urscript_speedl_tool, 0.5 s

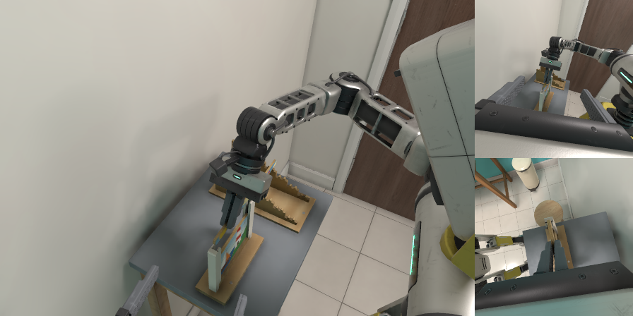R 2 636 464, -24 87 -42, -87 0 49, 5. L -39 461 224, 26 23 94, 96 8 -28, 110. Base. Camera 1685, 2 70 71, 100 -3 0

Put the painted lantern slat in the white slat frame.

speedl(in_tool([-0.038, -0.002, 0.066, 0.00, 0.00, 0.00]), a=5) # right
rq_move(255) # right
speedl(in_tool([0.000, 0.000, 0.000, 0.00, 0.00, 0.00]), a=5) # left
rq_move(0) # left
set_base([0.000, 0.000, 0.000])
